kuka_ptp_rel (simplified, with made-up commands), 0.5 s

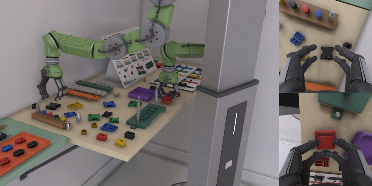R joints -62 -53 67 77 32 -118 65, 223 -9 26, 9 -13 -99, 81 58 0, 25, tips 18 -20 145, 18 21 145, -18 5 139, -18 -5 139. L joints 31 9 45 41 30 -118 -138, 475 489 63, -10 14 -99, 83 56 -1, 47, tips 19 32 147, 18 -32 147, -18 -32 147, -18 32 146. Torso joints 771. Base. Camera -838 1125 657, 69 -62 -37, -65 -76 4

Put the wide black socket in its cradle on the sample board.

R: PTP_REL {A1 22.20, A2 -1.39, A3 3.64, A4 3.44, A5 6.03, A6 -9.66, A7 9.15}
R: GRIP(11.4)
R: SET_thumb({thumb_x 0.0, thumb_y -16.2, thumb_z 8.6})
R: SET_index({index_x 0.0, index_y 22.2, index_z 13.5})
R: SET_middle({middle_x 0.0, middle_y 19.9, middle_z 11.4})
R: SET_ring({ring_x 0.0, ring_y -19.8, ring_z 11.4})
L: PTP_REL {A1 0.29, A2 1.23, A3 -0.72, A4 -0.77, A5 0.31, A6 0.48, A7 -1.69}
L: GRIP(47.4)
SET_torso({t1 -0.9})
